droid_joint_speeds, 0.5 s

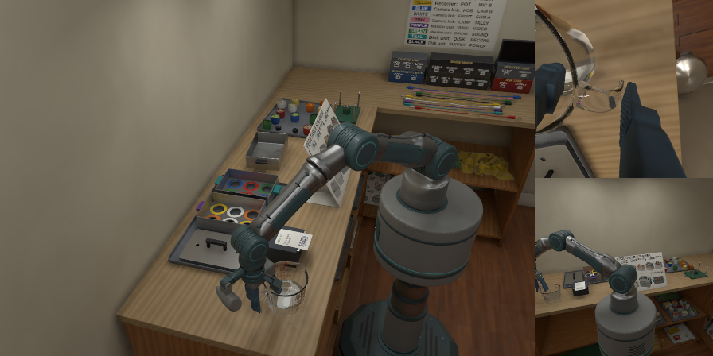R joints -52 59 62 -1 62 83, 460 556 86, -2 -4 -100, 50 86 -5, 66. Torso joints 252. Base. Camera 154 1330 1116, 26 -77 -58, -95 -30 -3

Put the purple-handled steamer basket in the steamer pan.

[0.04, -0.14, 0.00, -0.02, 0.13, -0.36, 0.71, 0.000, 0.000, 0.000, 0.000]
